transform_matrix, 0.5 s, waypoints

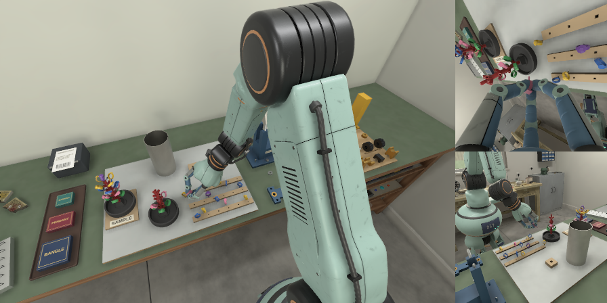R 424 38 123, 20 55 -81, -85 -31 -42, 0, tips 0 -8 146, 6 4 146, -5 3 146. Base. Camera 37 164 736, 56 -40 -73, -58 -82 0
matrix: 0.484 -0.852 0.202 0.424 -0.773 -0.307 0.554 0.038 -0.410 -0.425 -0.807 0.123; gripper: 0.000; thumb: 0.000 -0.008 0.146; index: 0.006 0.004 0.146; middle: -0.005 0.003 0.146
base: 0.000 0.000 0.000

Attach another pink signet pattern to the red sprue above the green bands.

matrix: 0.610 -0.694 0.382 0.436 -0.761 -0.378 0.528 0.105 -0.222 -0.613 -0.759 0.116; thumb: 0.000 -0.001 0.142; index: -0.003 -0.002 0.140; middle: 0.004 -0.002 0.140
